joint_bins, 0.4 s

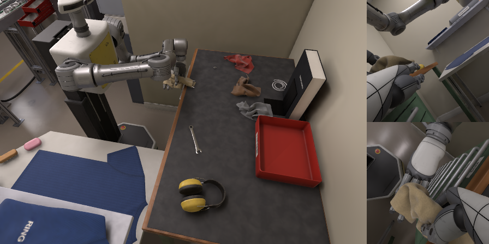R joints 96 0 -86 85 93 -94 13, 466 146 931, 2 -82 -57, 4 57 -82, 0, tips 19 50 131, 25 61 135, 7 60 134, -11 60 131. L joints -14 25 6 126 98 -77 -63, 386 189 816, 15 -62 -77, -18 74 -64, 39, tips 31 -105 101, 29 -155 105, 5 -166 110, -19 -157 105. Torso joints 717. Base. Camera 727 -835 1820, -14 61 -78, 98 21 -1

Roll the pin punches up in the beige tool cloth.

128 128 128 128 128 128 128 0 128 128 128 128 128 128 128 128 128 128 128 128 128 128 128 128 128 128 128 97 128 128 128 128 128 128 128 128 128 128 128 128 128 128 128 128
